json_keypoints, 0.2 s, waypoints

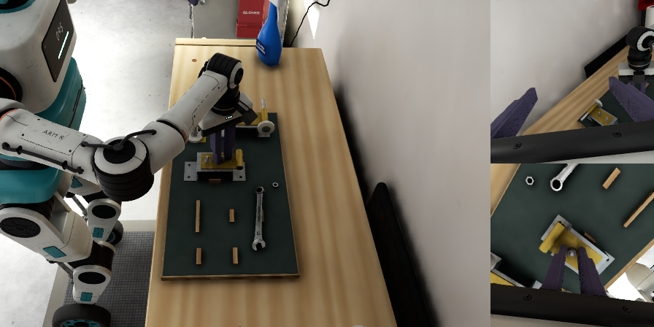R 497 -130 958, 0 0 -100, -88 -48 0, 20. L 476 154 1256, 76 -55 -34, -62 -77 -15, 128. Base. Camera 466 -831 1747, 8 65 -76, 100 -6 5
{"right": {"points": [497.5, -130.1, 1077.9, 514.9, -120.8, 957.9, 479.5, -140.1, 958.0]}, "left": {"points": [384.6, 219.8, 1297.0, 430.3, 96.9, 1245.4, 522.2, 210.8, 1267.4]}, "base": [0.0, 0.0, 0.000]}

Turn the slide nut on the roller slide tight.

{"right": {"points": [497.3, -130.0, 1078.6, 508.1, -113.5, 958.5, 486.4, -147.4, 958.7]}, "left": {"points": [384.6, 219.9, 1296.8, 430.3, 96.9, 1245.2, 522.2, 210.8, 1267.3]}, "base": [0.1, 0.0, 0.000]}
